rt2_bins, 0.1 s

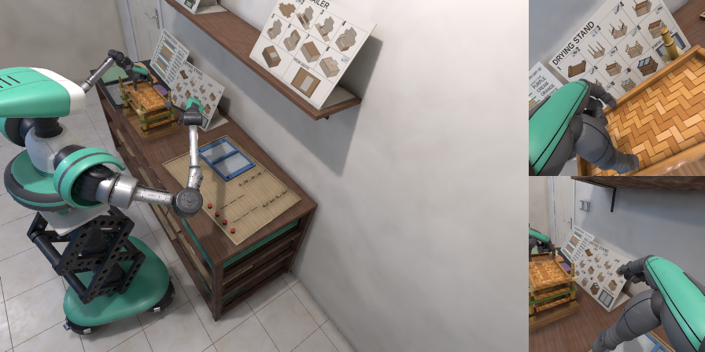R 531 -55 393, 10 64 -77, 84 36 41, 96, tips 15 -12 123, 21 106 124, 4 106 125, -13 107 122, -28 104 102. L 636 427 253, 0 0 -100, -98 19 0, 54, tips 15 2 124, 15 -91 125, 6 -44 74, -10 -40 66, -21 -40 59. Base. Camera -170 -962 1191, 59 37 -72, 63 -77 12

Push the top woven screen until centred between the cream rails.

0 128 128 128 128 128 128 0 128 128 128 128 128 128 128 128 128 128 128 128 128 128 128 129 128 141 128 128 128 124 128 128 128 128 128 128 128 128 128 128 128 128 128 128 128 128 128 128
